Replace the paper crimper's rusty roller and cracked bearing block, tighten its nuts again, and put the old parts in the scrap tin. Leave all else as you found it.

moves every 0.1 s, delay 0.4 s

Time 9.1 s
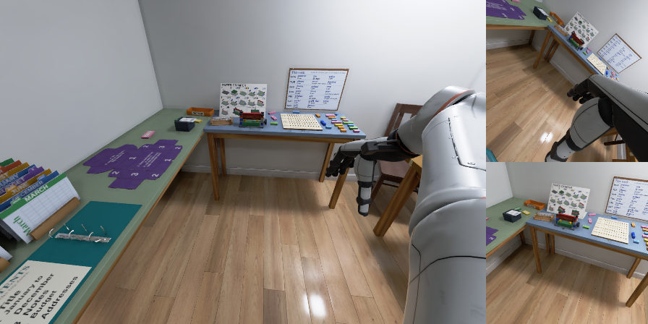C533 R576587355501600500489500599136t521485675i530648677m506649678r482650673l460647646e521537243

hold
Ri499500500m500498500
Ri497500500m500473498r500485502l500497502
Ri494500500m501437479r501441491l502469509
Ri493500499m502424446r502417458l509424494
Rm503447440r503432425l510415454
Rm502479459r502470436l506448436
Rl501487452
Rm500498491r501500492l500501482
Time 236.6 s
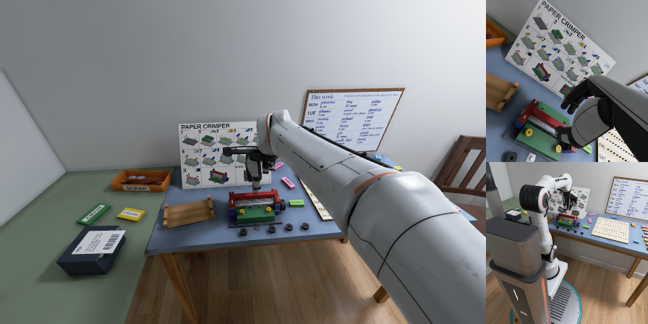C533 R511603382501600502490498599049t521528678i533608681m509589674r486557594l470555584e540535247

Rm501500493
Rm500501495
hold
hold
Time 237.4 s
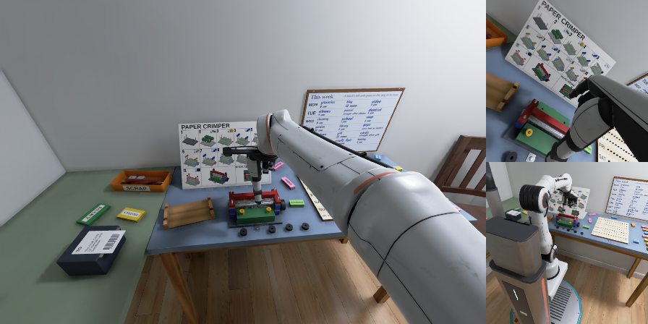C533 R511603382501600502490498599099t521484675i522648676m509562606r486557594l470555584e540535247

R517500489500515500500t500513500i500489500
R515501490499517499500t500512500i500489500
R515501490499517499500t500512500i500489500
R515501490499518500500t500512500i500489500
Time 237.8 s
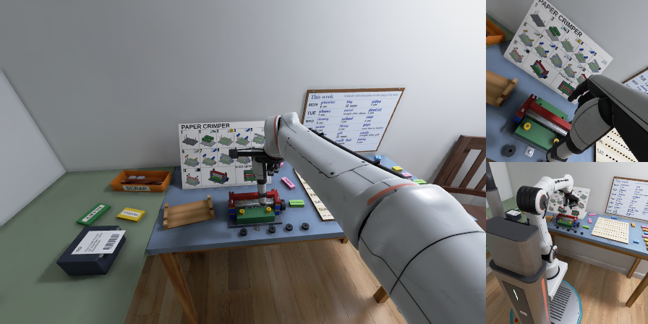C533 R517604378499600502496498600080t522495677i521631678m509562606r486557594l470555584e540536242

R516500490499518500500t500511500i500489500
R515500491499517499500t500511500i500489500
R515500490500518499500t500510500i500488500
R515501490499518499500t500510500i500487500
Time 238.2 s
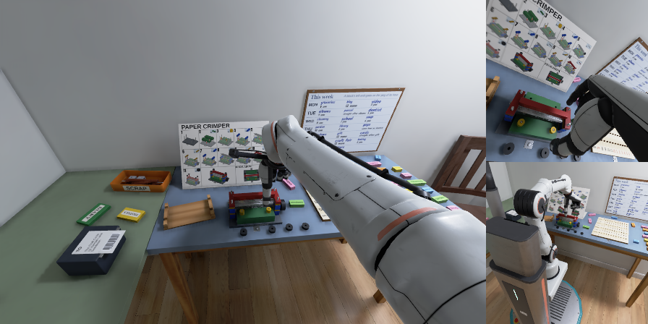C533 R523604373499600501522499597057t521511677i521617678m509562606r486557594l470555584e541537238

R515501490499518499500t500510500i500494500
R515501491499518499500t500510500i500494500
R515501490499517499500t500510500
R515502491499517499500t500510498i501485497m500500498r500501498l500501499
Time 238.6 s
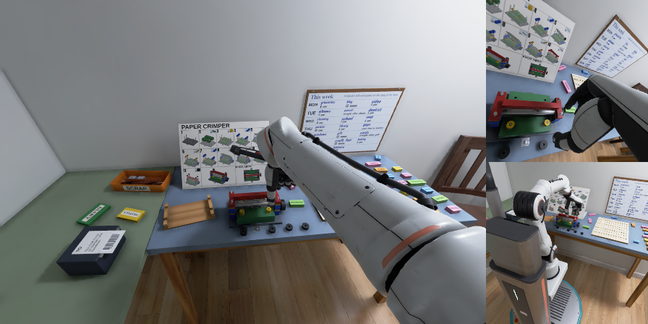C533 R530605369499600502547499588036t521524677i521602678m509562606r486557594l470555584e543538236

R515503491499517499500t499500500i500498500m500501500r500501500l500500501
R513507492499518499500t500501500i500498500l500500501
R512511493499518499500i499506501m500500501r500500501
R508514495498518500500
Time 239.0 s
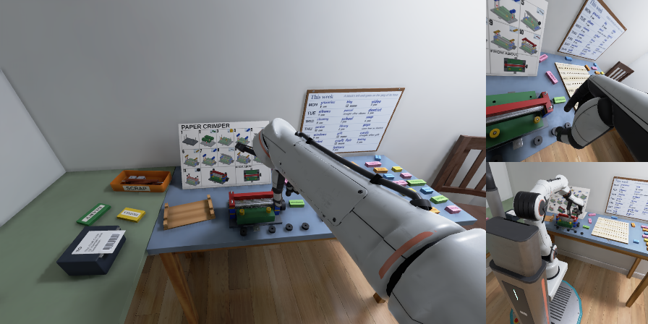C533 R537605365499600502569499573020t522537676i522594678m509561605r486557593l470555584e543538236

R505516497499518500500
R502518499499518499500
R501518500499517499500
R500518501499517500500
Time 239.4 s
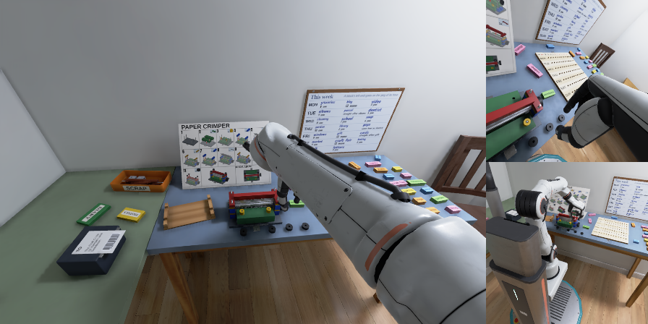C533 R542610362499600501586500551020t521537676i522595678m509562606r486557594l469555585e542537240

R500518500499517500500
R500520500499514500500
R501522500499511500500
R501522500
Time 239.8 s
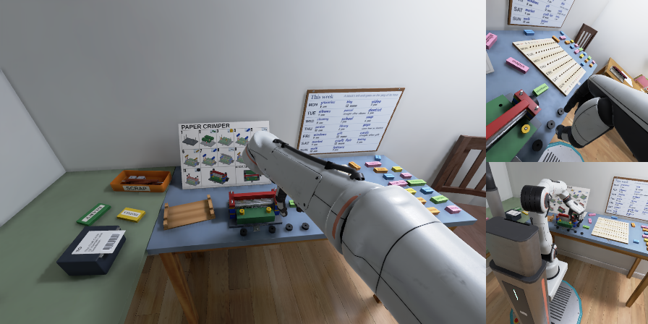C533 R542617361499600501596500526020t521537676i522595678m509562606r486557594l469555585e540535250

R500519500500501500500
R500511499
hold
hold
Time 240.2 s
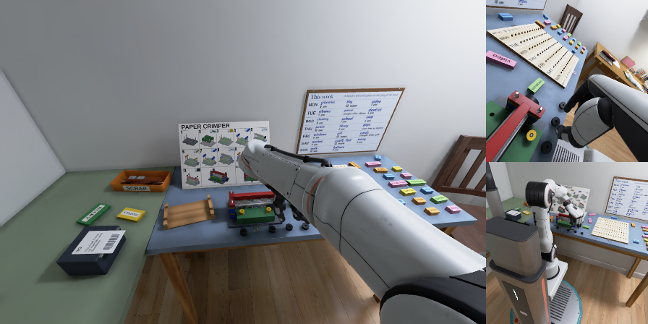C533 R542627361500600500599500510020t521537676i522595678m509562606r486557594l469555585e538534258

hold
R501506501
R503512501
R503512501
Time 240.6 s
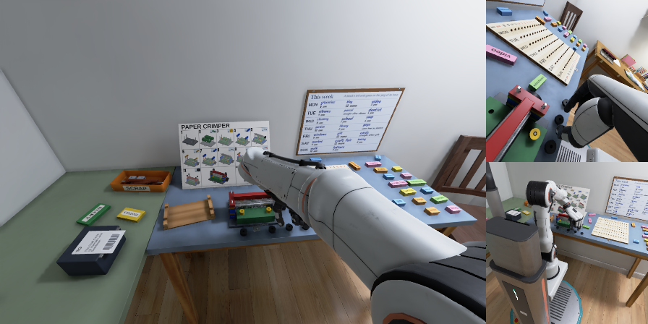C533 R542630361500600500599500510020t521537676i522595678m509562606r486557594l469555585e538534259

R502509501
hold
hold
hold
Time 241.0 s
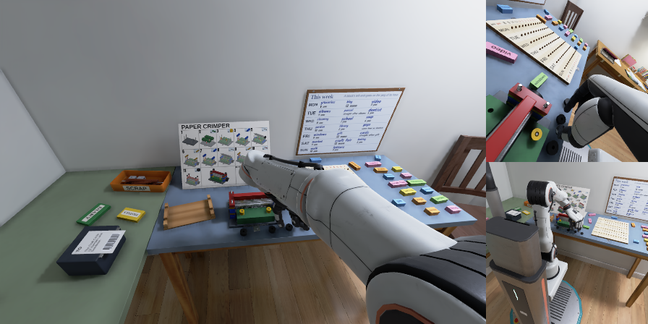C533 R543634362499600500599501511020t521537676i522595678m509562606r486557594l469555585e537534260

R501500499500501499500
R501501499501501499500
hold
R500500500
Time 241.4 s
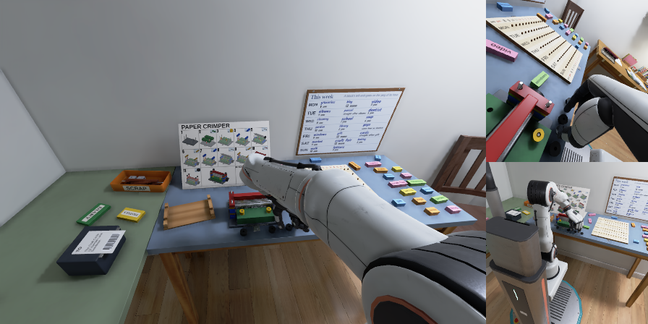C533 R543635362499600500599501511020t521537676i522595678m509562606r486557594l469555585e537534261

R500501500
hold
R501501500
R501501500
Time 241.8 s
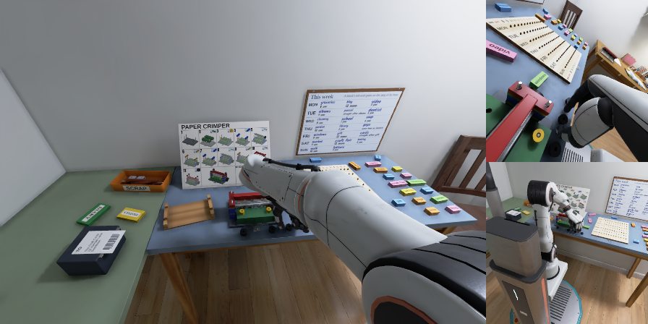C533 R543635362500600501600500510020t521537676i522595678m509562606r486557594l469555585e537534261

hold
R500501500
R500502500
R500500500
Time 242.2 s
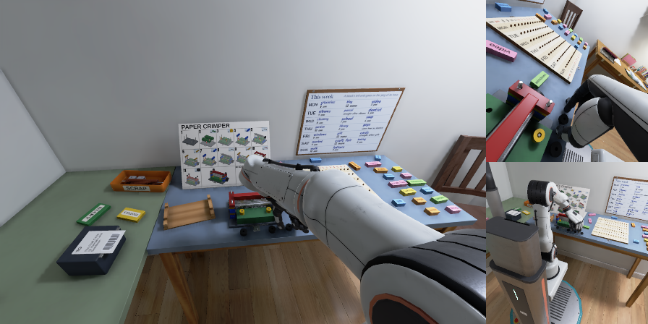C533 R543636362500600501600500510020t521537676i522595678m509562606r486557594l469555585e537534261

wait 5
R501499499t500501500i500499500
R501499499499499501500t500505500i500495500
hold
Ri500495500
Rt500503500i500495500
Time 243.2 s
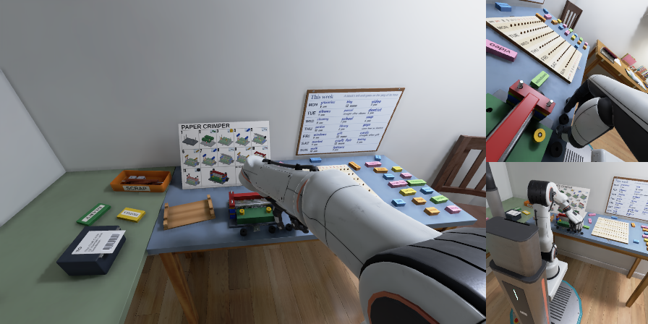C533 R543636362501600501600499510020t521537676i522595678m509562606r486557594l469555585e537534261

Rt500503500i500495500
Rt500503500i501494500
Rt500503500i501494500
Rt500503499i500496498m500500499r500500499l501500499
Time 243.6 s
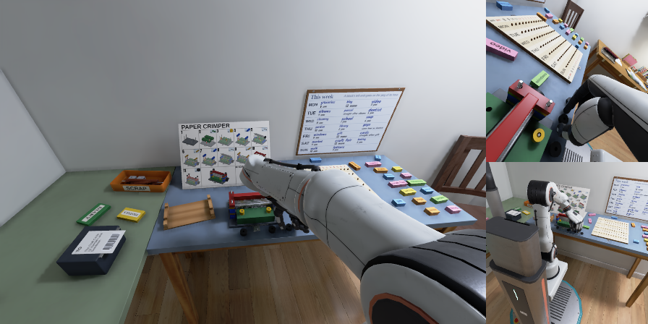C533 R543636362500600500599500511012t522542676i522590678m509562605r486557594l469555585e537534261

Rt501508498i501492497m500500496r500500496l501501496
Rt501513496i502489496m500499495
Rm500500495r500500496l501501496
R500498500m500500495r500500496l501501496
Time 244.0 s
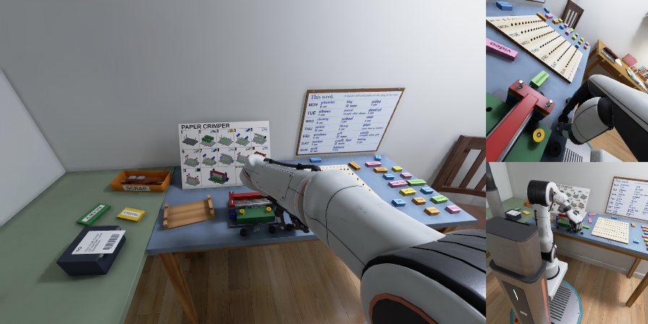C533 R543636362500600500599500511009t522544677i522585679m509562605r486557594l470555585e537534261

R500490500i501488496m500500496r500500496
R500480500t501511497m500500496r499501496l500501497
R500469499500498500500m500500496r499501496l500501497
R500462500500495500500
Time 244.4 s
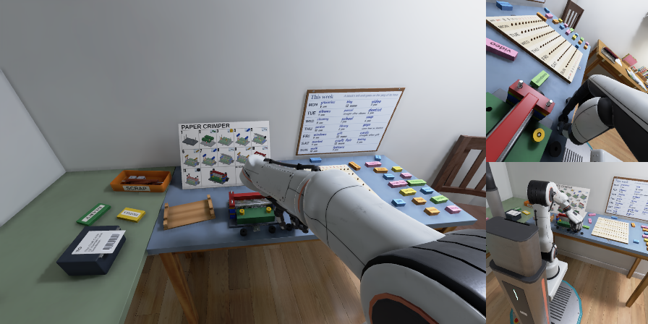C533 R543636362500600500599500511007t522545676i523585678m509562600r486557589l470557580e537534261

R500458500500490500500i502489497m500500496r500501496l500501497
R499457502500484500500
R493462511500482500500m500501497r500501497l500501497
R487473521500482500500m500501497r500502498
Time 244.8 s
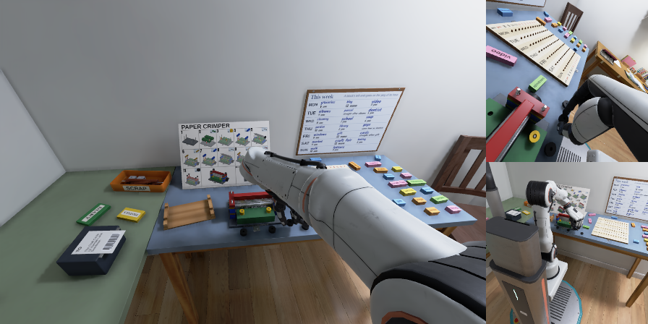C533 R543626362500600500599500513007t522545676i522585678m509562594r486558584l470558576e539534256

R483486528500483500500
R482496529500486500500
R485501523500491500500
R489501516501495500500
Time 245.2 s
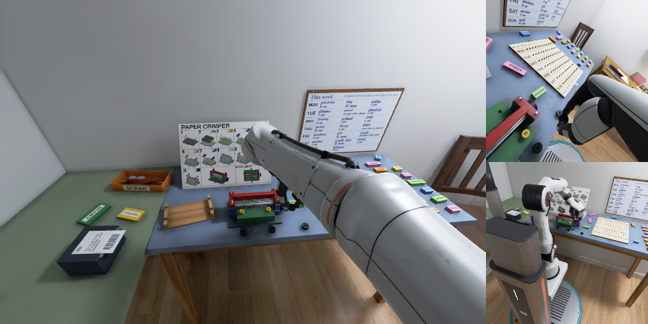C533 R541608365500600500593500536008t522545676i523585678m509563591r486559580l469559573e540535251

R494500508
R499500502501499501500
R501500500
hold
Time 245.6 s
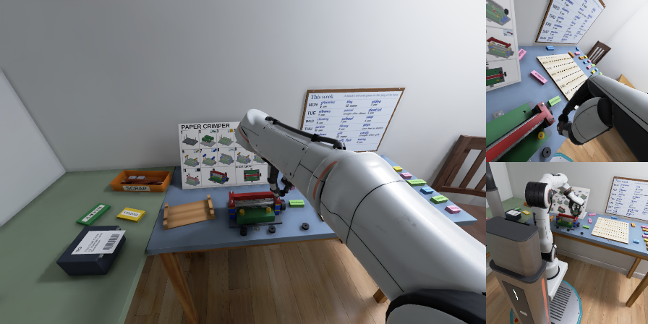C533 R534606376501600498586500552008t522545676i523585678m509563589r486560579l469559572e538534257

hold
hold
hold
R501501500
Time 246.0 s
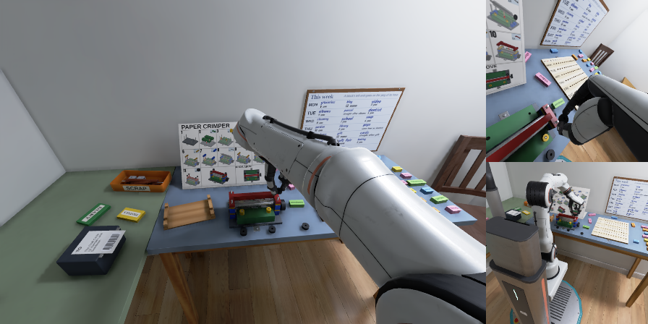C533 R533606377500600499585500553008t522545676i523585678m509563589r486560579l469559572e538534258

R501503501
R501505501
R501505500
R501505499
R500505499
R500505500
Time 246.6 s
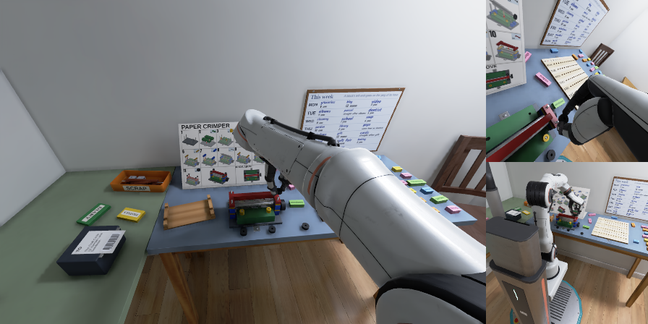C533 R533608378500600499585500553008t522545676i523585678m509563589r486560579l469559572e538534258

R501504500
R501504500
R500504500
R500504499
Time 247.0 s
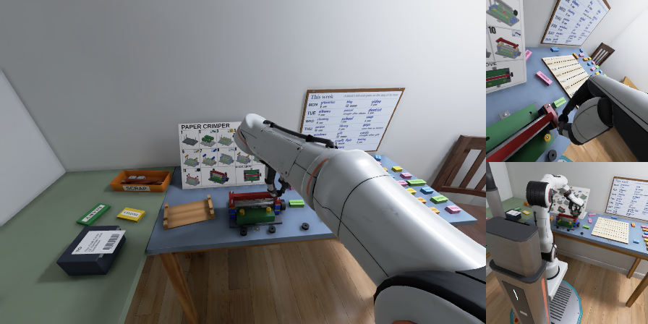C533 R533610378500600499585500553008t522545676i523585678m509563589r486560579l469559572e538534258

R501504499
R501504500
R500504500
R500504500
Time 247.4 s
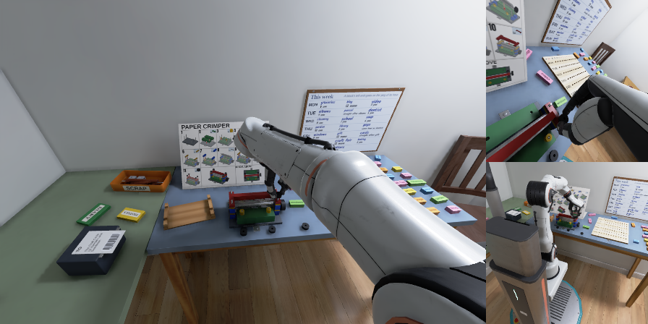C533 R533612378500600499585500553008t522545676i523585678m509563589r486560579l469559572e538534258

R500504500
R500500500
Rt503511497m500501500r499501500
hold
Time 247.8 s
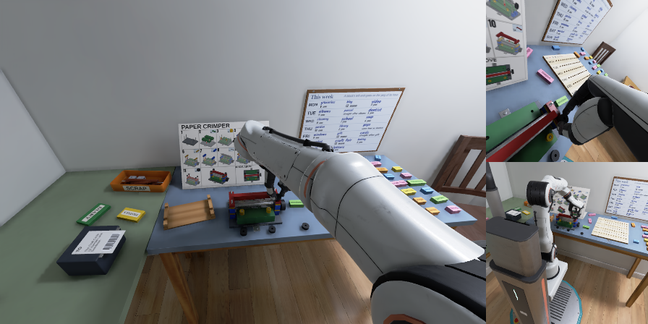C533 R533614378500600499585500553008t521545676i523585678m509563589r486560579l469559572e538534259

hold
hold
hold
Rt504499500i500499499m499497499r500498500l501499502
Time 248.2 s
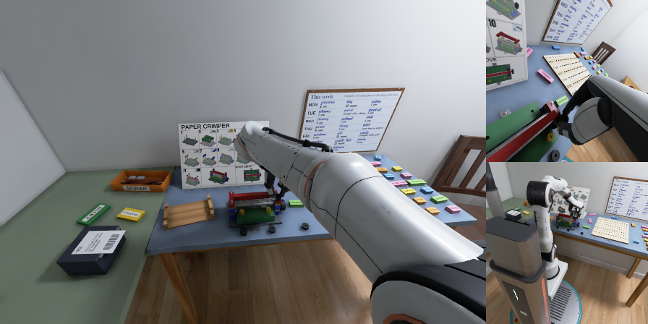C533 R533614378500600500585500553008t522545676i522585678m509564589r485561579l469559572e538534259

Rt505496500i499503500
Rt505495500r500498500
Rt504495500i499503500m499498501r500498501l501499501
R501499499t504499500l501499501
Rt502501501i501502500r500498501l501499501
Rm500499501l501499501
Ri501501500m500499501r500498501
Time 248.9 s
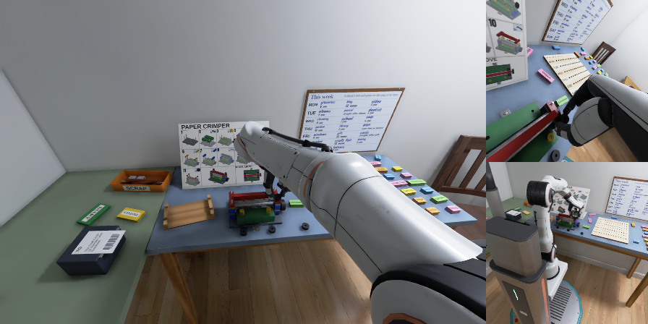C533 R533614378500600499585500553013t527540676i522588678m508560588r486558580l469558574e538534259

Ri501501500m500499501l501499501
Ri501501500m500499501r500498501
Ri501501500m500499501l501499501
Ri501500500
R503500498t499499500i505500500l502498502
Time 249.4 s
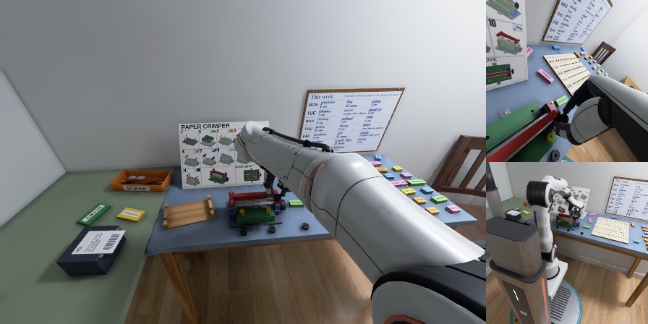C533 R533614378500600499585500553012t529541677i523591678m508558590r486555583l470556575e538534259

R515499491500501500500i505500500
R525499488i504500500
R509499508t500502500
R485500529t500507499
R470500520t506512498
R471500495t514522495
